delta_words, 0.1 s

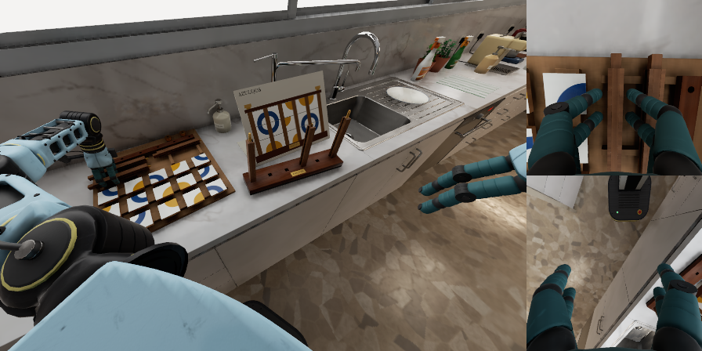R 307 223 118, 0 100 0, -85 0 52, 112, tips 19 -66 131, 19 66 131, -19 66 131, -19 -66 131. L -572 505 428, -19 97 -12, -54 0 84, 31, tips 19 23 131, 19 -24 131, -19 -24 131, -19 24 131. Base. Head 32 49. Camera 1466, 0 75 66, 100 0 0

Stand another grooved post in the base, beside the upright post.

R right 0 tipaway 0 L right 0 close 22t500488500i500511500m500511500r500489500 B500500500
